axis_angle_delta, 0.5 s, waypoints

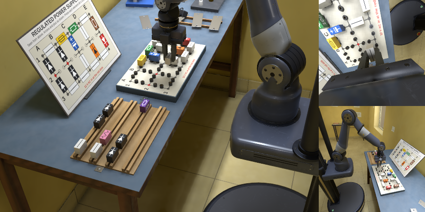R 454 -119 103, 0 0 -100, -100 2 0, 19. Base. Camera 6 1090 909, 30 -72 -62, -94 -35 -4

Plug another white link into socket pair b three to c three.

position: -1.8 -4.8 -4.0; rotation: -0.63 0.77 0.11 0.5; gripper: 1.0
base: 0.0 0.0 0.0
